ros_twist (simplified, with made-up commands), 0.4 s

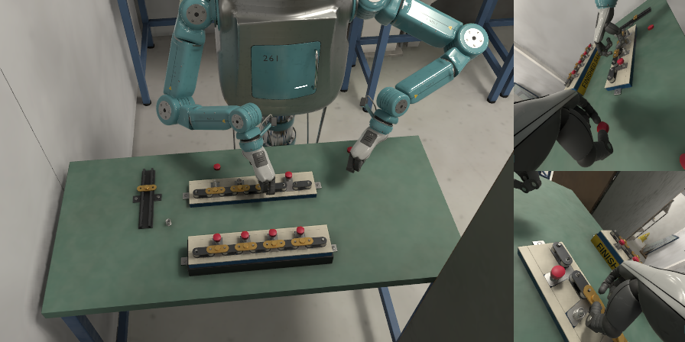R 400 -92 41, -6 -2 -100, 95 29 -6, 10, tips 17 29 106, 18 64 108, 6 44 67. L 366 189 53, 0 0 -100, -71 71 1, 7, tips 18 -31 107, 18 -61 108, 6 -44 65. Base. Camera 1254 -188 1170, -63 6 -78, 10 100 -1

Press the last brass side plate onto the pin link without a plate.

right_twist: {linear: {x: -0.018, y: -0.131, z: 0.032}, angular: {x: 0.01, y: -0.02, z: 0.18}}
right_gripper: {position: 0.012}
right_thumb: {thumb_x: 0.000, thumb_y: 0.000, thumb_z: 0.000}
right_index: {index_x: 0.000, index_y: 0.000, index_z: 0.000}
right_middle: {middle_x: 0.000, middle_y: -0.002, middle_z: 0.011}
left_twist: {linear: {x: 0.005, y: -0.207, z: 0.023}, angular: {x: 0.00, y: 0.00, z: 0.00}}
left_gripper: {position: 0.000}
left_thumb: {thumb_x: 0.000, thumb_y: 0.000, thumb_z: 0.000}
left_index: {index_x: 0.000, index_y: 0.000, index_z: 0.000}
left_middle: {middle_x: 0.000, middle_y: 0.000, middle_z: 0.000}
cmd_vel: {linear: {x: 0.000, y: 0.000}, angular: {z: 0.000}}
